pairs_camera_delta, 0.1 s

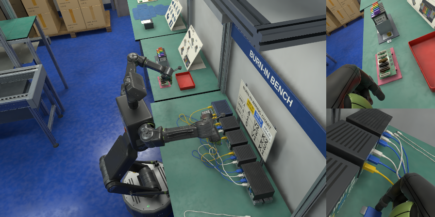R 385 238 1733, 33 65 69, 14 69 -71, 8, tips 16 29 125, 16 59 126, 7 45 62, -10 43 56, -22 42 51. L 59 -223 2104, 23 64 73, 38 63 -67, 9, tips 15 -30 124, 15 -64 125, 6 -43 74, -10 -41 66, -21 -39 60. Base. Camera 1498, -8 -71 -70

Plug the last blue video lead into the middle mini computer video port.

R: position x=+20 y=-4 z=+2 rotation rx=-0.8 ry=-0.2 rz=-3.2 grip=-8 thumb thumb_x=+1 thumb_y=+14 thumb_z=-3 index index_x=+2 index_y=-13 index_z=-4 middle middle_x=+0 middle_y=+0 middle_z=+0 ring ring_x=+0 ring_y=+0 ring_z=+0 little little_x=+0 little_y=+0 little_z=+0 | L: position x=+0 y=+0 z=+0 grip=-1 thumb thumb_x=+0 thumb_y=+0 thumb_z=+0 index index_x=+0 index_y=+0 index_z=+0 middle middle_x=+0 middle_y=+0 middle_z=+0 little little_x=+0 little_y=+0 little_z=+0
